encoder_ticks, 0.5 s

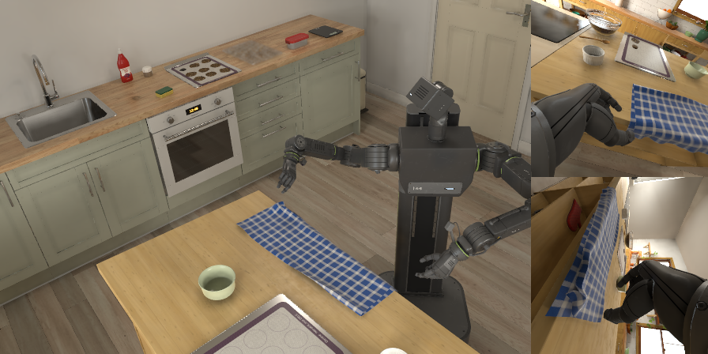R joints -57 15 101 118 109 -70 -90, 107 -593 1004, 44 -57 -69, 87 45 18, 29, tips 12 11 105, 13 68 106, 5 37 63, -8 33 55, -18 33 50. L joints 96 25 -96 85 113 -38 58, 547 -86 1020, -41 -69 -59, -91 31 28, 25, tips 13 -13 104, 12 -65 105, 5 -36 63, -8 -34 56, -18 -33 50. Torso joints 672. Camera 1780 -265 2217, -81 -19 -56, -16 98 -10
1397,2218,3194,3396,3292,1247,1019,29,12,11,105,13,68,106,5,37,63,-8,33,55,-18,33,50,3136,2330,953,3017,3330,1614,2703,25,13,-13,104,12,-65,105,5,-36,63,-8,-34,56,-18,-33,50,672

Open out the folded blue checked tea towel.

1362,2364,3062,3326,3213,1252,979,29,13,11,105,13,68,106,5,37,63,-8,33,55,-18,33,50,3136,2331,953,3019,3330,1614,2703,25,12,-12,104,13,-66,106,5,-36,63,-8,-34,56,-17,-33,50,672
